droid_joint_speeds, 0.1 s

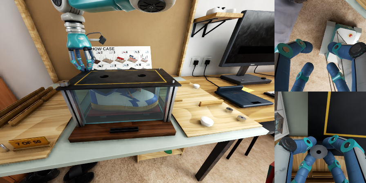R joints 91 11 -66 28 83 -91 -77, 607 -71 194, 0 0 -100, -37 93 0, 17, tips 0 -17 123, 14 0 123, 0 14 123, -16 0 123. L joints 118 88 -114 126 -72 72 19, 365 334 260, 1 0 -100, 85 -53 1, 34, tips 0 24 123, 24 0 123, 0 -24 123, -23 0 123. Torso joints 437. Base. Head -32 29. Camera 154 -48 297, 74 -47 -48, -53 -85 0

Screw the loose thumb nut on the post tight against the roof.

[0.06, 0.00, -0.24, -0.03, 0.24, 0.07, 1.98, 0.98, 0.000, 0.014, -0.011, -0.017, 0.000, -0.017, 0.000, -0.013, -0.018, 0.014, 0.000, -0.016, -0.01, 0.01, 0.00, 0.00, -0.01, -0.01, -0.01, 0.73, 0.000, 0.000, 0.000, 0.000, 0.000, 0.000, 0.000, 0.000, 0.000, 0.000, 0.000, 0.000, 0.002, 0.000, 0.000, 0.00, 0.00, 0.00]
